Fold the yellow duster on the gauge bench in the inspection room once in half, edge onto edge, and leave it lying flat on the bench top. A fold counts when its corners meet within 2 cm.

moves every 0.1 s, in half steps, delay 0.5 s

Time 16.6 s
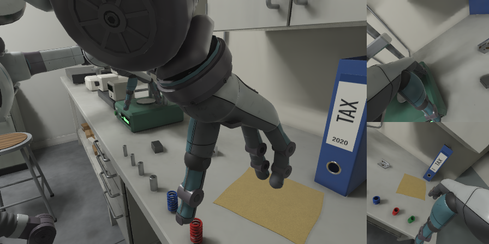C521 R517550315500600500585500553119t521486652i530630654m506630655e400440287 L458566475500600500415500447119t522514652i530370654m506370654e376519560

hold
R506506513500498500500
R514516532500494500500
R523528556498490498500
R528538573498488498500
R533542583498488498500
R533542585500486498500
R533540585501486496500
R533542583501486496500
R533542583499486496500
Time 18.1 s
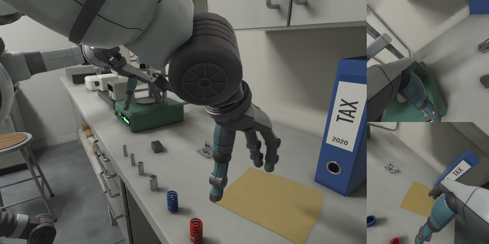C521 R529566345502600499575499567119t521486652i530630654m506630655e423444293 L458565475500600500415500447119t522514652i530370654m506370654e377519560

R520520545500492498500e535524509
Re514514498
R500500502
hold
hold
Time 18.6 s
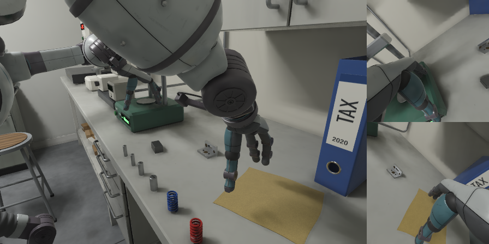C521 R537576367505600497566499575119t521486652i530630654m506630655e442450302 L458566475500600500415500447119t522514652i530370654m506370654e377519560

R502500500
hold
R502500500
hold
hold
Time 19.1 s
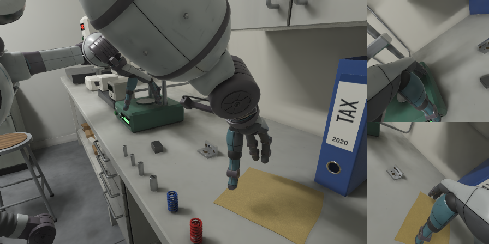C521 R539578371505600498564498577119t521486652i530630654m506630655e447453304 L458565475500600500415500447119t522514652i530370654m506370654e376519560

hold
hold
R500502500 L500502500
Re506496501 Le498496500
R500502500e510492499 Le496490499
Re512490498 Le496486499
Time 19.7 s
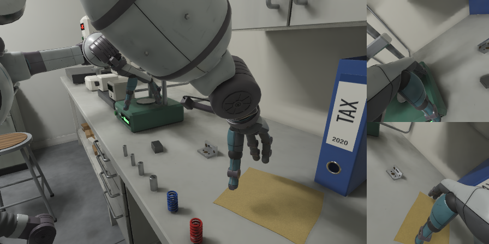C521 R539578371505600498564498577119t521486652i530630654m506630655e447453304 L458566475500600500415500447119t522514652i530370654m506370654e377519560

Re514490498 Le496486499
Re514488498 L500504500e494484499
R500502500e517488496 Le494482499
Re517488494 Le494480499
Re517486496 L500500500e492478497
Re517486496 Le492478497
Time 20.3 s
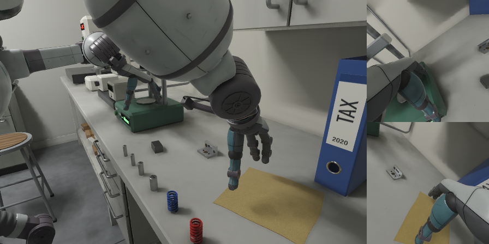C521 R539578371505600498564498577119t521486652i530630654m506630655e449452303 L458566475500600500415500447119t522514652i530370654m506370654e376518560

Re517488496 Le492476497
R500500500e515488496 L498500500e492478497
Re513490496 Le494480497
R500498500e509492495 Le494482497
Re506494497 L500498500e496486497
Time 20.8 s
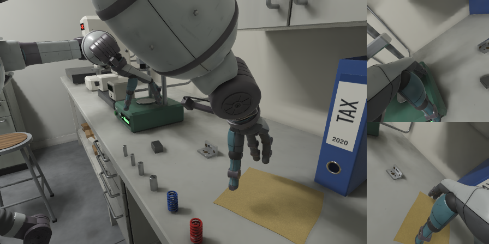C521 R539579371505600498564498577119t521486652i530630654m506630655e453449303 L458566475500600500415500447119t522514652i530370654m506370654e375512560

R500498500 Le498490498
hold
hold
hold
hold
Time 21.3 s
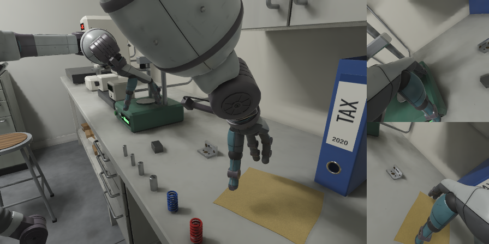C521 R539579371505600498564498577119t521486652i530630654m506630655e457446302 L458566475500600500415500447119t522514652i530370654m506370654e373507559

R501518506
R502538512
R504548513
R505540511500500498500
R503530506
R499522504
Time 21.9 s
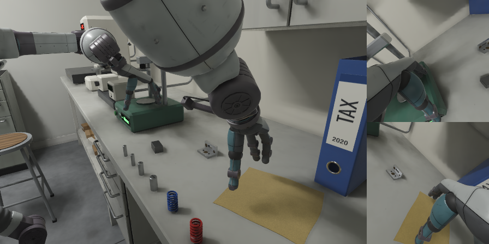C521 R539578371505600498564498577119t521486652i530630654m506630655e457445302 L458566475500600500415500447119t522514652i530370654m506370654e373505559

R500518502
R500518500
R502512500
hold
hold
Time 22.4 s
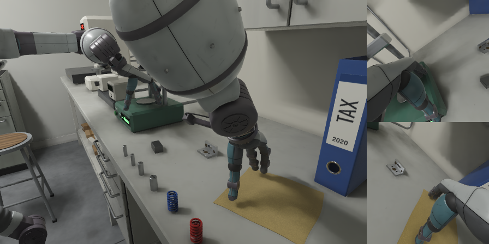C521 R540588374506600498564498577119t521486652i530630654m506630655e462452304 L458566475500600500415500447119t522514652i530370654m506370654e373505559

hold
R493502507502504500500
R488502514502508500500
R485502520500512498500t501502501
R483502522500514498500
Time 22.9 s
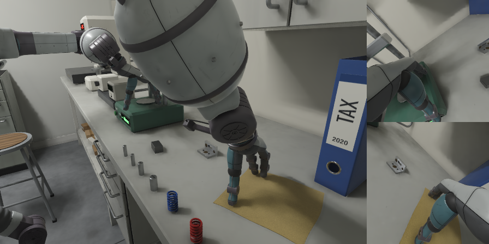C521 R540591374506600498564498577119t521485652i530630654m506630654e464454304 L458566475500600500415500447119t522514652i530370654m506370654e373505559

R481502524500514500500
R481502522502514500500
R481502522502516498500t502501501
R481502522500516498500
R483502524500516500500
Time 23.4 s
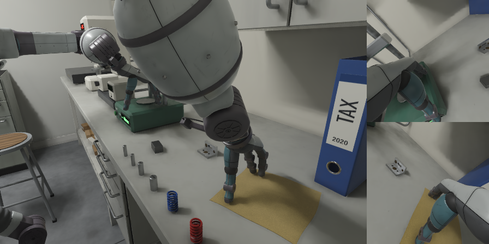C521 R538591376506600498568498573119t520485651i530630654m506630654e465451308 L458566475500600500415500447119t522514652i530370654m506370654e373505559

R483502524500514500500t503502501
R483502522502514500500
R481500522502516498500
R483500522500516498500
R483502522500514498500e505490533
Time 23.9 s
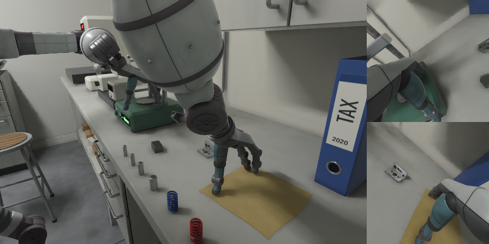C521 R533592382506600497577498564119t521486651i530630654m506630654e467444320 L458565475500600500415500447119t522514652i530370654m506370654e373505559

R485502520500514498500e505496521
R486500516500512500500t501500500e504496515
R490496511500510500500e501496508 L500500498
R493492509e496496499
R495486505t499499500e491492493
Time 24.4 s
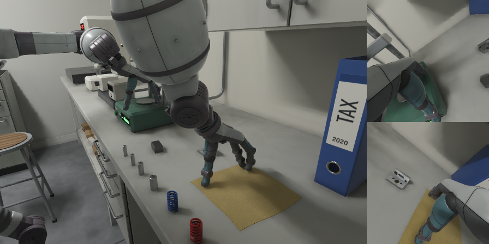C521 R529592388505600496585498553119t522487652i530630654m506630654e468439331 L458565475500600500415500447119t522514652i530370654m506370654e373505559

R498478502500502500500e488488488
R500468500e482482483
R500464500t499500500e480480483
R500476500e487486490 L500500500
Re494494497
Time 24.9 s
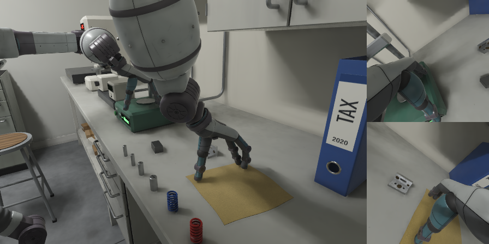C521 R525591391504600496590498544119t523487652i530630654m506630654e468438335 L458566475500600500415500447119t522514652i530370654m506370654e373505559

hold
hold
R503496490500498500500t500502501i500499501m500498500 L512500484500502500500t500499500i500501500m500502500
R504494482t500505501i500495501m500495500 L525504463500504500500t500495501i500505501m500505500
R507496477502498500500t500508501i500492501m500492500e491508460 L543506439500506500500t500492501i500508501m500508500e562506460
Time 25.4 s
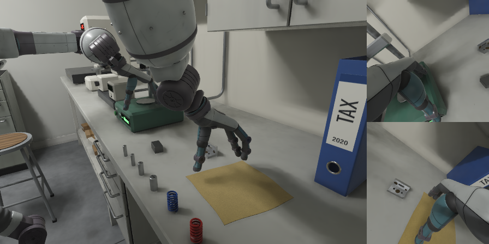C521 R525584392505600496590498543119t522486652i530630654m506630654e464434331 L458565475500600500415500447119t522514652i530370654m506370654e373505559

R510496475t500510501i500491500m500490500e490512454 L555508425500506500500t500490501i500509501m500510500e576504450
R511496467502498502500t500510500i500495498m500489500e488508458 L562510418500508498500t500490500i500510500m500511500e579506440
R509494463502496502500t500510500i500497498m500489500e485502464 L560512417498508498500t500490500i500510500m500511500e577508438
R509490461504496503500t499510500i500496499m500489500e483500463 L560510417498508498500t500490500i500510500m500511500e573508438
R510490459t500511500i500493500m500489500 L558508417498508498500t500489500i500510500m500510500e570510433
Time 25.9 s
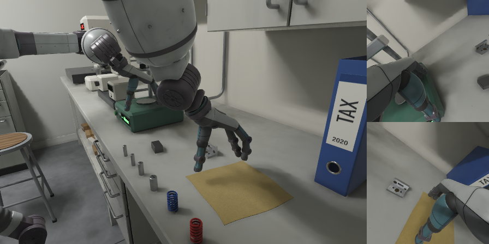C521 R525583390505600496590498544118t522489653i530626655m506628654e464434330 L461566471500600500415500448119t522511652i530373654m506372654e377506556

R512488457502496500500t500511500i500491500m500490500 L560508415500508498500t500489500i500510500m500510500e566510432
R512492455502496502500t500510500i500490500m500490500 L560510415498508498500t500489500i500510500m500511500e560512432
R512490455502496502500t500510500i500490500m500489500 L562510416498508498500t500490500i500511500m500511500e556508429
R512490455502496502500t500508500i500489500m500495500 L562510420498508498500t500498500i500502500m500501500e552508429
R512490455502496502500t500502500i500495500m500496500 L560510419500508498500t500487499i500509499m500504499e551508426
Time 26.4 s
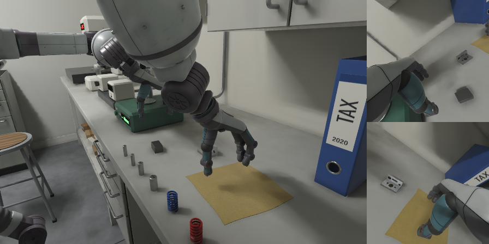C521 R528582382503600498589498547088t522505653i530615655m506611654e460435319 L476568451500600499411500454086t522495653i530389655m506389654e397508541

R512490455502496502500t500502500i500495500 L560508417498508498500t500501500i500503500m500503500e547510424
R512490455502496502500 L560508415498510498500t500499500i500502500e543508423
R514490456502498502500t501513498i500490499m500495499 L562508418498510498500t500502500e542508419
R511492461502498502500t500501500i500499500m500499500 L560512417498508498500e538510418
R511490465502498500500i500501500m500501500 L560510419499508496500e534510418
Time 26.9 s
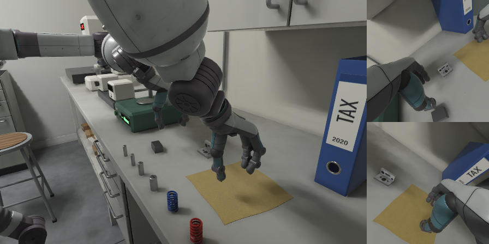C521 R532579370502600500587499550056t521520653i530599655m506595654e456435310 L492571429500600498408499460056t522481653i530404655m506404654e414510522

R509492467502496500500 L555508427499506496500e529508423
R508494469502498502500 L547506438498506498500e521508436
R505496480 L527504463e511504461
L512500489
hold
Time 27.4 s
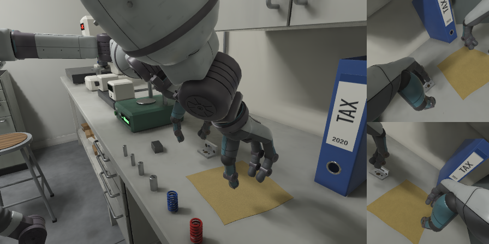C521 R535576359500600502585499552042t522528653i530590654m506591654e451436303 L508573407500600498405499468050t522478653i530407655m506407654e426512501

L499500504
L500500500500500498500
hold
R506512503 L506510497e501516496
R514530512 L521526497e500544486
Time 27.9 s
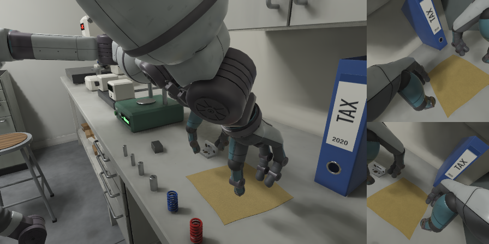C521 R537575353499600503585499553050t521523653i530593655m506593654e449437300 L518575394500600497404500472050t522477653i530407655m506407654e431513487

R522544517 L529540496e499556480
R524544515 L529542496
R517540510 L523538497
R509534509 L512532498
R503526506 L506526499
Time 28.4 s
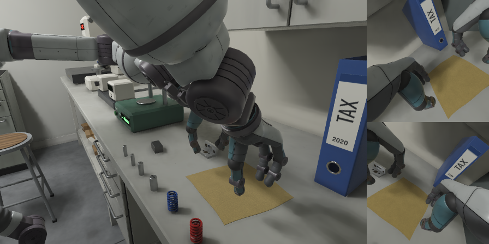C521 R537575353499600503585499553050t521523653i530593655m506593654e450437300 L519575394502600497404501472050t522477653i530407655m506407654e431514487

R503522505 L504522501
R504518503 L504520501
R502520500 L502520500
R500514500 L500514500e496520497
L500506500
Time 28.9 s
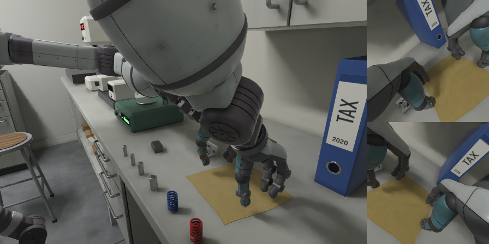C521 R541586357499600503585500553050t521523653i530593655m506593654e458446302 L525585393501600497404500472050t522477653i530407655m506407654e431524482

hold
R500502502
hold
R500504500 L500502500
R500506500 L502506500500500498500
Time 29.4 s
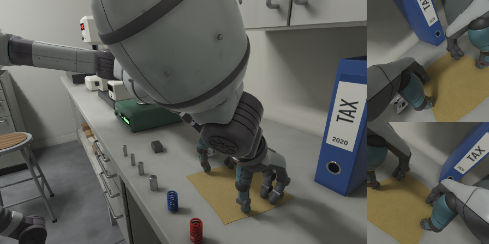C521 R542591358499600503585499553050t521523653i530593655m506593654e460451300 L525590393501600497404501472050t522477653i530407655m506407654e430528481

L502508500
Rm500500501
hold
hold
Rt500504500i500497500m500497500 L500506500t500497500i500504500m500503500
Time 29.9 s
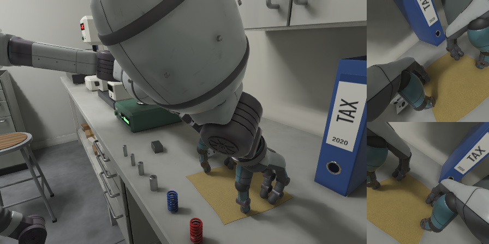C521 R542591358499600503585499553050t521523653i530593655m506593654e460451300 L525590393502600497404501472050t522477653i530407655m506407654e430528481

Rt500506500i500495500m500495500 Lt500496500i500506500m500505500
Ri500495500m500495500 Lt500496500m500505500
Rt500505500i500495500m500495500 Lt500496500i500506500m500505500
R502508498t500505500i500495500m500495500 Li500506500m500505500
Rt500506500i500495500m500495500 Lt500496500i500506500m500505500
Ri500495500m500495500 Lt500496500i500506500m500505500
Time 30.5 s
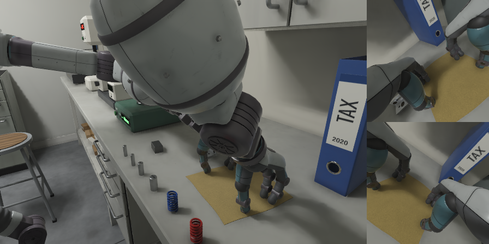C521 R542591358499600503585499553049t521523653i530592655m506592655e460451300 L525591393502600497404501472049t522477653i530408655m506407654e430529481

Rt500507499i500495500m500495500 Lt500496500i500506500m500505500
Rt500508499i500495500m500495500 Lt500496500i500506500m500505500
Ri500495500m500495500 Lt500496500i500506500m500505500
Rt500506500i500495500m500496500 Lt500495500i500506500m500505500
Rt500505500i500495500m500496500 Lt500495500i500507499m500505500
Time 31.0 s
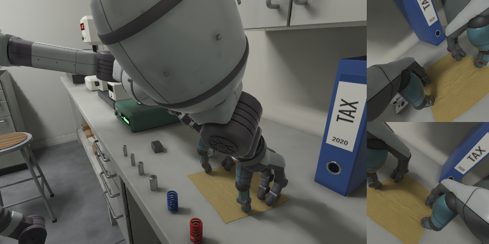C521 R542591358499600503585500553037t521527654i530584655m506584654e460451301 L525591393502600497404501472036t521473653i530418655m506416654e430529481

Rt500506500i500495500m500496500 Lt500495500i500507499m500505500
Rt500507500i500494500m500496501 Lt500495500i500506500m500505500
Rt500508499i500494500m500496500 Lt500494500i500505500m500505500
Rt500509499i500494500m500495500 Lt500494500i500506500m500505500
Rt500508499i500494500m500495500 Lt501494500i500507499m500505500
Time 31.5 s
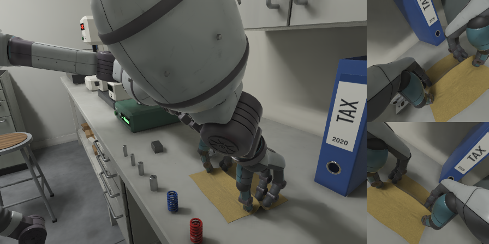C521 R542591358499600503585500553023t521533653i529576655m506576654e460451301 L525591393502600497404501472023t521468653i530426655m506423655e430529481

Ri500494499m500495500 Lt501494500m500505500
Rt500506500i500494499m500495500 Lt501493500m500505500
Rt500506500m500495500 Lt501493500m500505500
R502508500t500508499 Lt501495499i500503499m500501500
Rt500506499m500499500 Lt501491497i500505498m500502499
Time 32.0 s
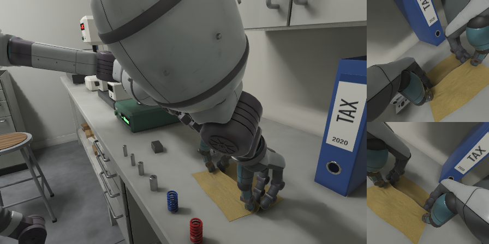C521 R542591358498600503585500553010t521539654i529568655m506570654e460451301 L525591393502600497404502472008t521461653i530434655m506432655e430529481

Rt501510497i500494498m500498498 Lt501488497i499507498m500502499
Rt501513496i500492497m500497498
Lt501489497
Lm500502499
hold
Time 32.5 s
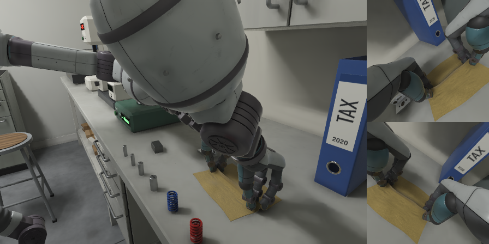C521 R542591358499600503585500553001t521542655i530563655m506563655e460451301 L525591393502600497404501472000t521457654i530438655m506438655e430529481

Li500506498
R502506498 L502506500
R502494498 L502494500
R500480498 L502478500
R500464500 L500464502
R496454499 L496454501
R494452497 L494452501500500502500e503472506
R494454497 L494454497e503472505
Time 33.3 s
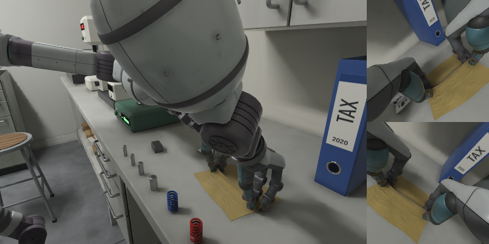C521 R542591358499600503585500553000t521543654i530563655m506564655e460451301 L525591393502600497404501472000t521457654i530438655m506439654e430529481

R493458495 L493458495e503476505
R489460494 L487460494e503478505
R481460491 L481460493
R475462488 L475462488
R470470486 L470470486
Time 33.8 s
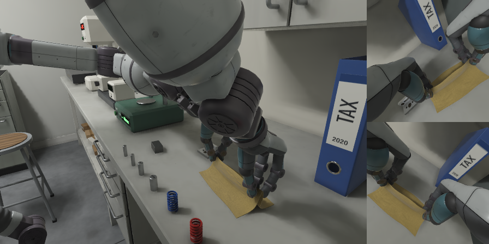C521 R541581357499600503585499553000t521543654i530563655m506564655e456443302 L525580393502600497404501472000t521457654i530438655m506439654e430525482

R468478485 L466478483
R465484487 L468484485
R469486488 L469486488e500490502
R481492491 L481492491e500490502
hold
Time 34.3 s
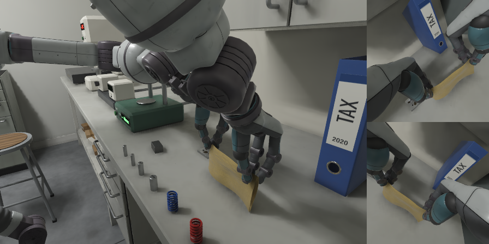C521 R537570355499600503585499553000t521543654i530563655m506564655e449434303 L520570391502600497404501472000t521457654i530438655m506439654e431519484

L500504500
hold
hold
hold
R498498500
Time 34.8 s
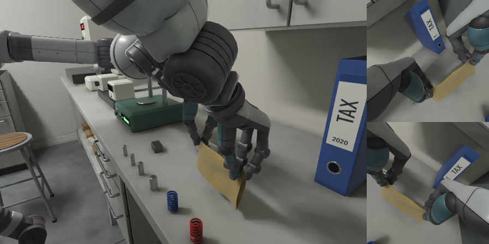C521 R530566352499600503585499553000t521543654i530563655m506564655e442429299 L513566388502600497404501472000t521457654i530438655m506439654e431517485

R498498500 L500500500
hold
hold
hold
hold
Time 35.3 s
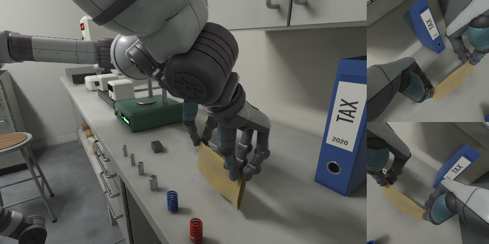C521 R530567352499600503585499553000t521543654i530563655m506564655e442429300 L513567388501600497404501472000t521457654i530438655m506439654e431517484

hold
hold
hold
hold
hold
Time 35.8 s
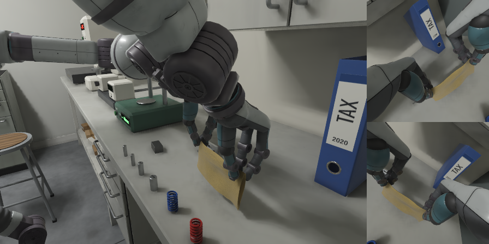C521 R530567352499600503585499553000t521543654i530563655m506564655e442429300 L513567388501600497404501472000t521457654i530438655m506439654e431517484

R506512503 L508512503
R515524506 L515524506
R523530509 L523530509
R531528512 L529528512
R531524512 L530524514
R530522514 L530520514
R530520514 L530520514
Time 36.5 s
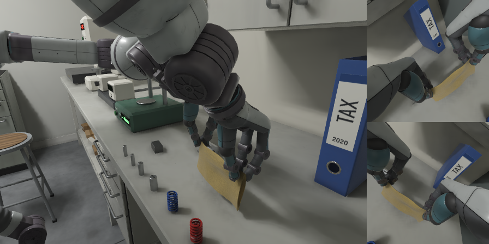C521 R530568352499600503585499553000t521543654i530563655m506564655e442430300 L514568388502600497404501472000t521457654i530438655m506439654e431517484

R531522512 L531524512e501504496
R531524512 L530526514
R531524512 L530524514
R531524512 L530524514
R531524512 L530524514
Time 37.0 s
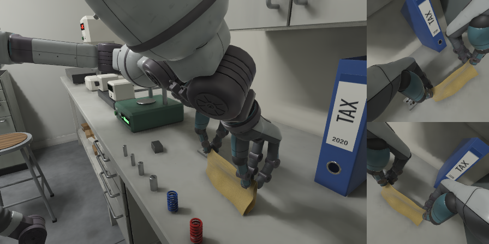C521 R538575356499600503585500553000t521543654i530563655m506564655e450436302 L522575392501600497404500472000t521457654i530438655m506439654e431521483

R529524512 L530524514
R529524512 L529524512
R531524512500500498500 L529524512
R529524512 L529524512e502504488
R529522510 L529522512
